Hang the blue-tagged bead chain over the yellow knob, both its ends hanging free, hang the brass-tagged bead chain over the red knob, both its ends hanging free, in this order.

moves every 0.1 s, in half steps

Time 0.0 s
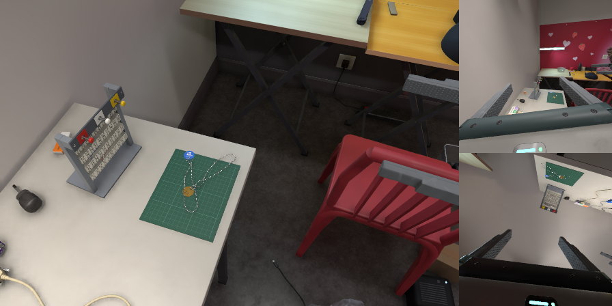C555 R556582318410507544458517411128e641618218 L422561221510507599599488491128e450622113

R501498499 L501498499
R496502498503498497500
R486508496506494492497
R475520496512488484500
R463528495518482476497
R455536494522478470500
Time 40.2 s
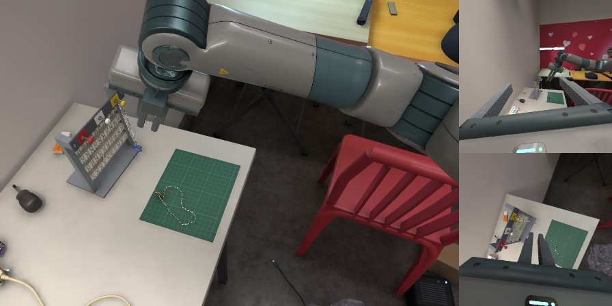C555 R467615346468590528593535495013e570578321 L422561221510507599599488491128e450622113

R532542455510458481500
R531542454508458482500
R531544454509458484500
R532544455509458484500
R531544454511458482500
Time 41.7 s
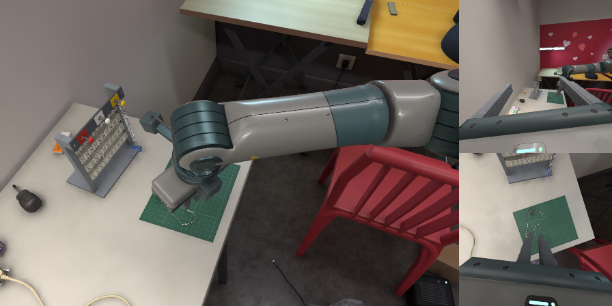C555 R483646324485597517571498571016e578580319 L422561221510507599599488491128e450621113

R499558499470500473500
R496546501476500479500
R496532501483500483500
R497518500
hold
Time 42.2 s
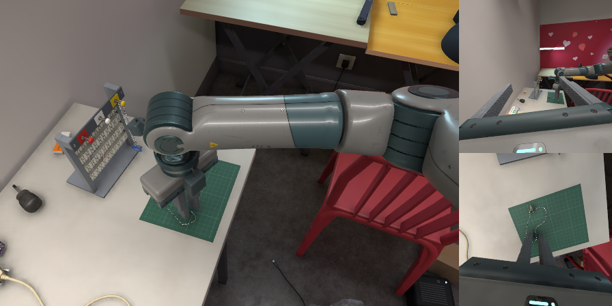C555 R482656324500600501570500571016e567585318 L422561222510507599599488491128e450622113

R501500499
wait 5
R501498499
hold
hold
R503500497
R504504499499500501500
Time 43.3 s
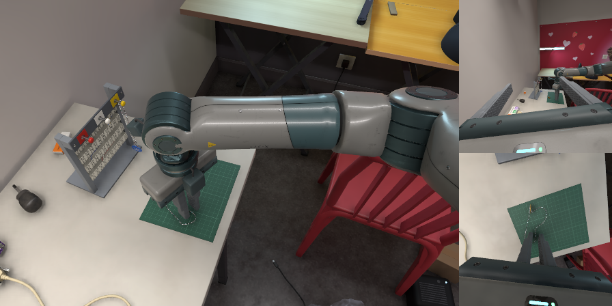C555 R482656324500600501570499571016e567585317 L422561221510507599599488491128e450622113

R504508499
R504510499
R503512497
R501512499
R501512499
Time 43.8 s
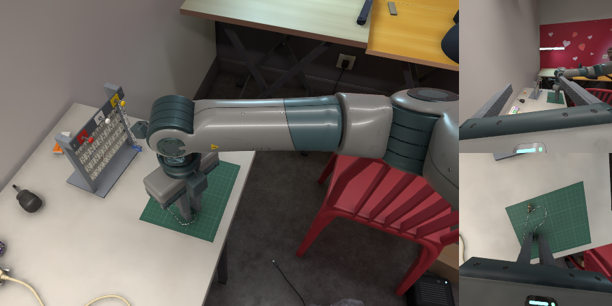C555 R483658324500600500570500571016e568585317 L422561221510507599599488491128e450621113

R500498497
hold
hold
hold
hold
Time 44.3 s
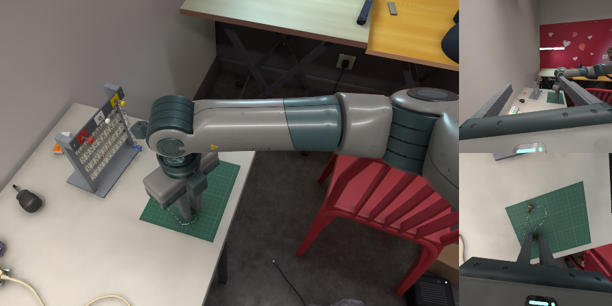C555 R483658324500600500570500571016e568585317 L422561221510507599599488491128e450622113

hold
R501498499500500500484
hold
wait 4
R497486500
R494476500
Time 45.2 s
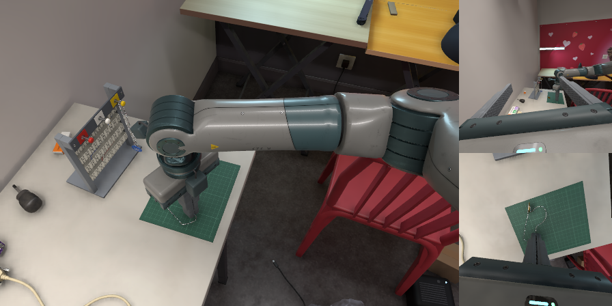C555 R483658325500600500570500571001e568585317 L422561221510507599599488491128e450622113

R489470502500506503500
R484468503501512504500
R477462507501518507500
R467454511502524509500
R461448513502530511500
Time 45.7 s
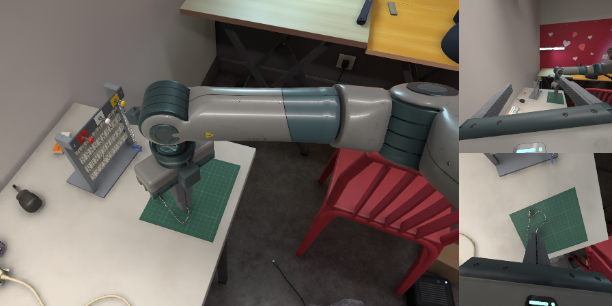C555 R479651326497600500576502565001e566583318 L422561221510507599599488491128e450622113

R457448514502536514500
R458448513502540517500
R460444512503544519500
R464438511503544519500
R470434508503544519500
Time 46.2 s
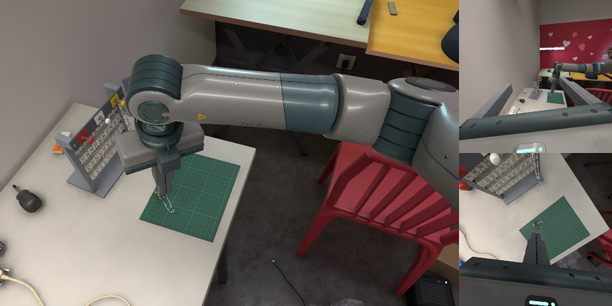C555 R470641329486599505591511541001e564582319 L422561221510507599599488491128e450622113

R477430507503544519500
R481428503502544520500e503500500
R484428503502544520500
R483428502503544519500
R480430502503544519500
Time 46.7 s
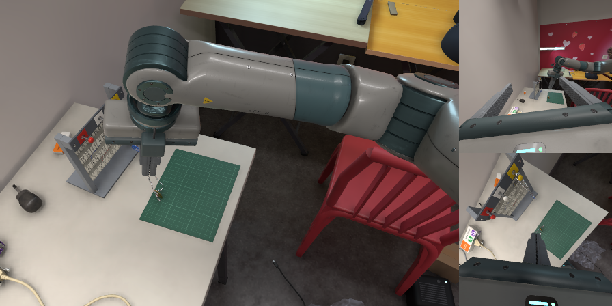C555 R466628330476596511596522514001e566581319 L422561221510507599599488491128e450622113

R476430503503544519500
R470436502503544519500
R466440501502544517500
R465448499502540517500
R465454499502536514500
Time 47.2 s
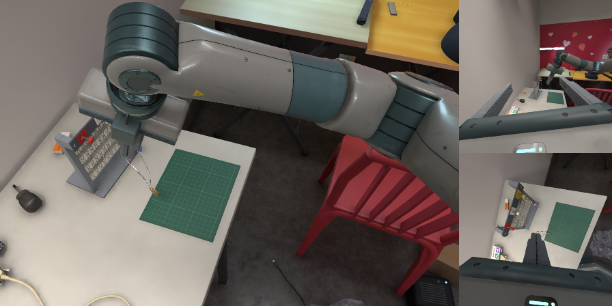C555 R460614331469592523591536481001e561581319 L422561221510507599599488491128e450622113

R469464498502530511500
R473472500501524510500
R480480499501518507500
R485486498502512506500
hold
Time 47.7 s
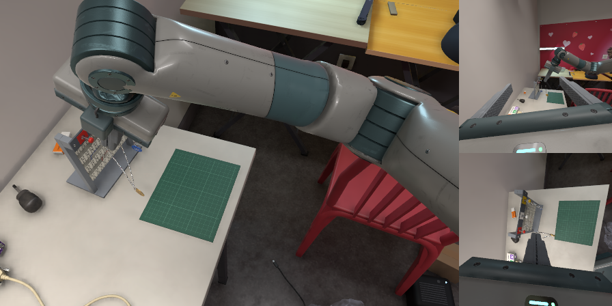C555 R454608332467590529584542466001e554581318 L422561221510507599599488491128e450622113

hold
hold
hold
hold
hold
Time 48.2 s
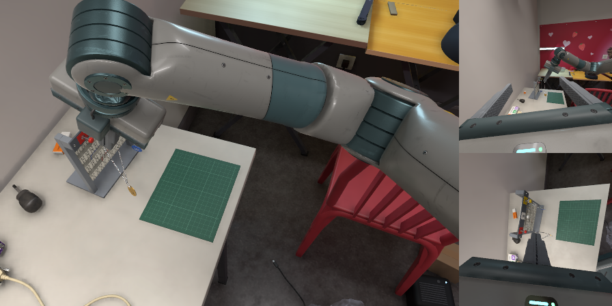C555 R454608332467589530584543466001e554582318 L422561221510507599599488491128e450622113

hold
hold
hold
hold
hold
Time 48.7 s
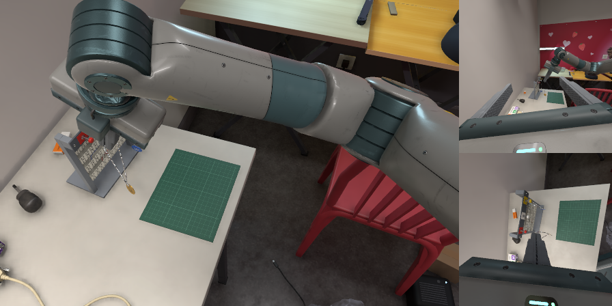C555 R454608332467589530584543466001e554582318 L422561221510507599599488491128e450622113

hold
hold
hold
hold
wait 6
R493496501
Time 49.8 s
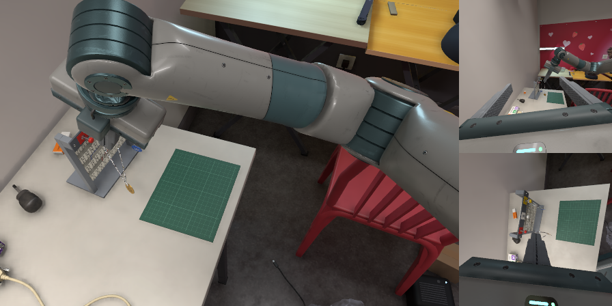C555 R454608332467589530584543466001e554582318 L422561221510507599599488491128e450622113

R486496505
R478496506499500501500
R475498508
R470498511
R465498512
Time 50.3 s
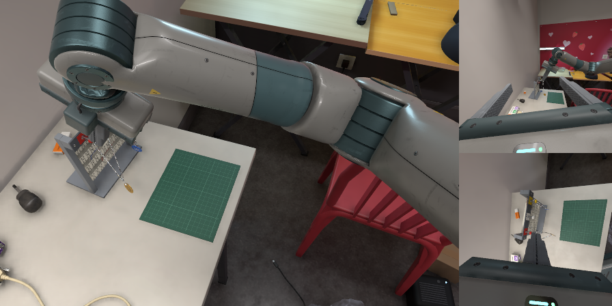C555 R449608334466589530584543466001e550581317 L422561221510507599599488491128e450622113

R464500513
R467502511
R474504510
R480502507
R486504505
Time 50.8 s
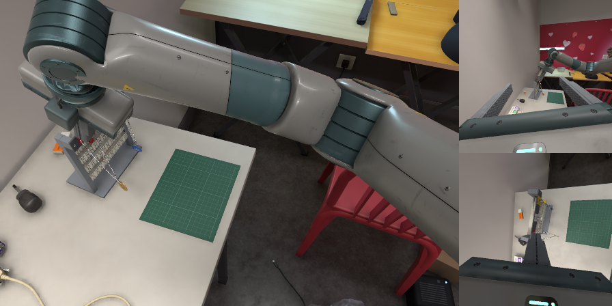C555 R443609336466589529584543466001e544580316 L422561221510507599599488491128e450622113

R491506502
hold
hold
R501498499
hold
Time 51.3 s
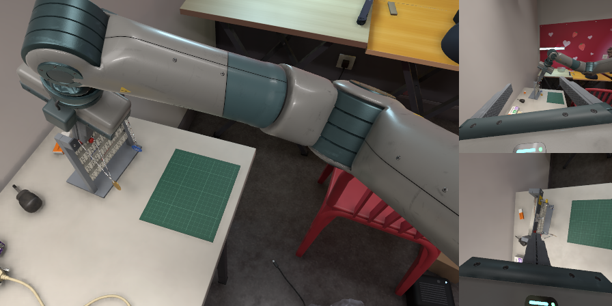C555 R441610337466589530584543466001e543581315 L422561221510507599599488491128e450622113

hold
hold
hold
hold
hold
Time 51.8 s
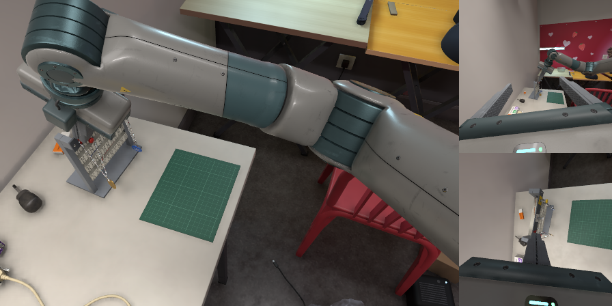C555 R441610337466589530584543466001e543581315 L422561221510507599599488491128e450622113

hold
hold
hold
hold
R501498499500500500512
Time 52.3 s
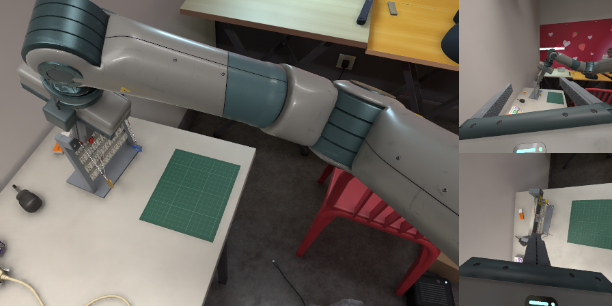C555 R441610337466589530584543466003e543581316 L422561221510507599599488491128e450622113

hold
hold
hold
R506494495e493506495
R523484487
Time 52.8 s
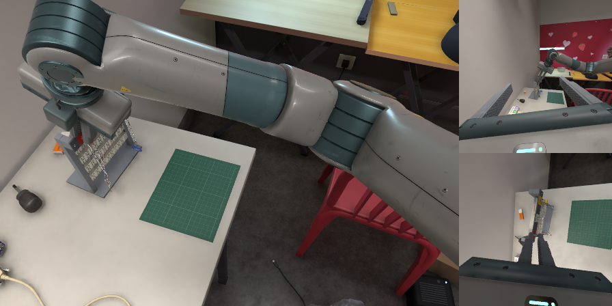C555 R442610337466589530584543466013e543581315 L422561221510507599599488491128e450622113

R547474474500500500523
R577464464
R599460455500500500530
R608460450e585474526
R604464451499500499510e586464528
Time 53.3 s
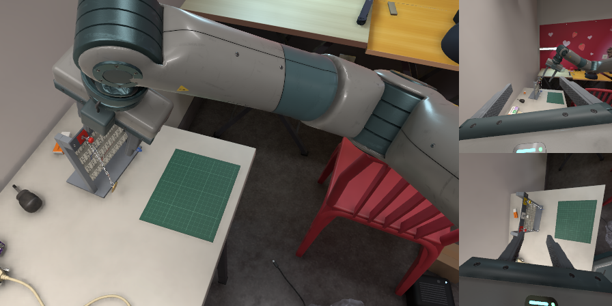C555 R458603329466589530583544466070e556580319 L422561221510507599599488491128e450622113

R586472458
R563482468
R537488481
hold
hold
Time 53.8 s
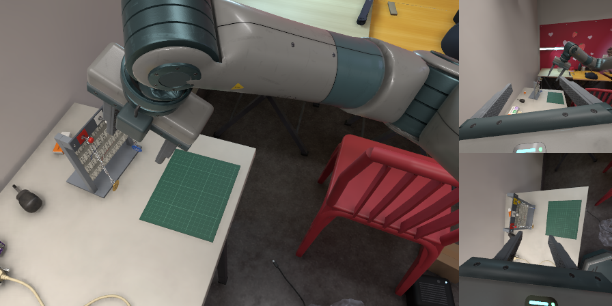C555 R468600325466589530583543466070e566575322 L422561221510507599599488491128e450622113

hold
hold
hold
hold
hold
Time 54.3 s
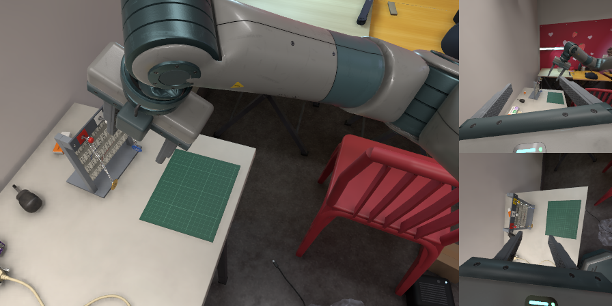C555 R469600325467590529584543465070e566575322 L422561221510507599599488491128e450622113

hold
hold
hold
hold
hold
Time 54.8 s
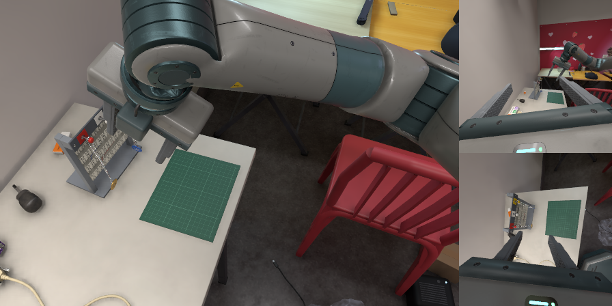C555 R469600325467590529584543465070e566575322 L422561221510507599599488491128e450622113

hold
hold
hold
hold
hold
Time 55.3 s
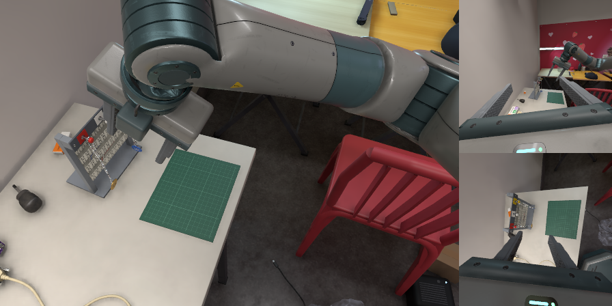C555 R469600325467590529584543465070e566575322 L422561221510507599599488491128e450622113

done
